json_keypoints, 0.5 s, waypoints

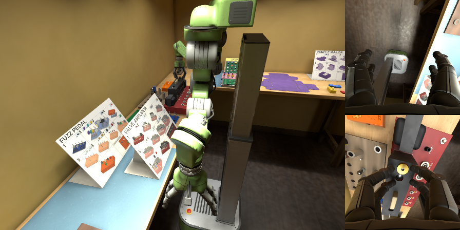R 380 -563 190, -1 3 -100, -97 -25 0, 32, tips 18 -24 146, 18 24 147, -18 24 146, -18 -24 146. L 45 573 204, 0 0 -100, 99 12 0, 126, tips 18 74 147, 18 -74 147, -18 -74 147, -18 74 147. Base. Camera -24 904 722, 27 -81 -51, -96 -29 -4
{"right": {"points": [381.0, -567.2, 309.5, 405.3, -556.4, 189.6, 354.7, -569.7, 189.6], "thumb": [18.3, -24.2, 146.4], "index": [18.4, 24.2, 146.8], "middle": [-18.4, 24.0, 146.4], "ring": [-18.4, -23.8, 146.3]}, "left": {"points": [44.6, 573.0, 324.0, 117.3, 581.8, 204.1, -27.8, 564.8, 203.8], "thumb": [18.4, 74.0, 146.6], "index": [18.4, -74.1, 146.5], "middle": [-18.4, -74.1, 146.5], "ring": [-18.4, 74.1, 146.5]}, "base": [0.0, 0.0, 0.000]}

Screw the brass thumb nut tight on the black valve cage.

{"right": {"points": [370.9, -574.8, 309.5, 378.2, -549.4, 189.6, 356.0, -596.6, 189.6], "thumb": [18.3, -24.1, 146.4], "index": [18.4, 24.1, 146.9], "middle": [-18.4, 24.1, 146.3], "ring": [-18.4, -23.2, 146.3]}, "left": {"points": [44.9, 572.7, 324.0, 117.6, 581.4, 204.1, -27.5, 564.4, 203.9]}}
